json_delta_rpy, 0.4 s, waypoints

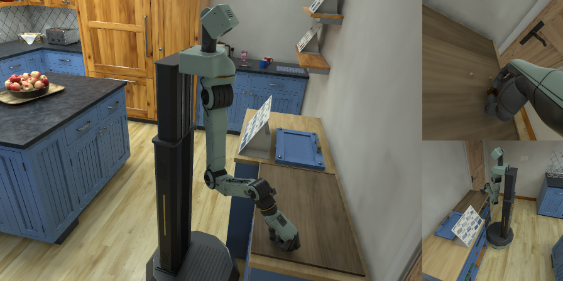R 473 -265 9, 4 -2 -100, 92 -38 4, 9, tips 23 36 128, 25 74 131, 8 52 80, -13 48 72. Base. Camera 421 -1133 912, -26 84 -48, 94 33 6

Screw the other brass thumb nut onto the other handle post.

{"arm": {"position": {"x": 5.0, "y": 48.4, "z": 40.7}, "grip": 0.00, "thumb": {"thumb_x": 0.9, "thumb_y": 11.8, "thumb_z": -4.7}, "index": {"index_x": 1.3, "index_y": -13.0, "index_z": -7.0}, "middle": {"middle_x": 0.0, "middle_y": 0.9, "middle_z": -4.3}, "ring": {"ring_x": 0.0, "ring_y": 1.6, "ring_z": -4.0}}}
